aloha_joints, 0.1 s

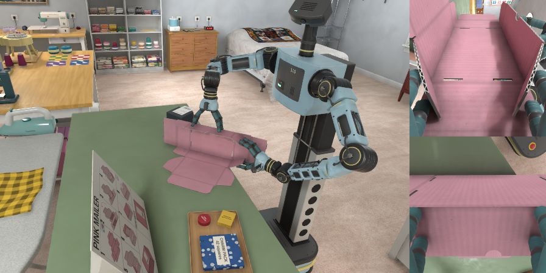R joints 73 35 -78 105 75 -88 -72, 462 -74 1030, 9 10 -99, -77 64 0, 112, tips 18 -66 131, 19 67 131, -19 66 131, -19 -66 131. L joints 11 60 -76 110 38 34 171, 330 60 938, 50 -87 -1, -2 -2 100, 112, tips 19 64 132, 19 -65 131, -19 -62 131, -19 62 132. Torso joints 799. Base. Camera 874 1073 1655, -29 -82 -49, -95 31 4
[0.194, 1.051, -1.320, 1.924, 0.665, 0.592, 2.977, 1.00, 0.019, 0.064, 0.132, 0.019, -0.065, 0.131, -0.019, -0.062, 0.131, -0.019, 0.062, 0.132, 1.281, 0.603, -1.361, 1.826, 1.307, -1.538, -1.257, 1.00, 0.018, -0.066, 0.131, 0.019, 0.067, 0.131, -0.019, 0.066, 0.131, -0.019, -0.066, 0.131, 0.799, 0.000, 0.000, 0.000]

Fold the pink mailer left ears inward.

[0.247, 1.023, -1.350, 1.908, 0.693, 0.572, 2.971, 1.00, 0.019, 0.066, 0.131, 0.019, -0.064, 0.131, -0.019, -0.053, 0.131, -0.019, 0.054, 0.131, 1.267, 0.605, -1.372, 1.825, 1.287, -1.515, -1.257, 0.92, 0.019, -0.062, 0.133, 0.019, 0.059, 0.134, -0.019, 0.067, 0.131, -0.019, -0.066, 0.131, 0.798, 0.000, 0.000, 0.000]
